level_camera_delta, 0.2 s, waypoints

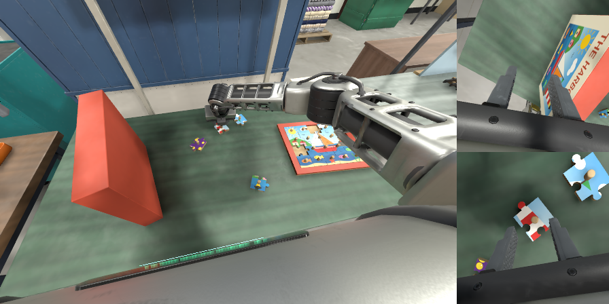R -34 482 483, -4 91 41, 99 -1 10, 44. L -462 196 216, -1 100 0, 83 0 55, 44. Base. Head -11 56. Camera 543, 0 83 56, 100 0 0

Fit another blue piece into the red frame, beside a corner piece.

R501512506500500500491 L500500500500500501500 E501500
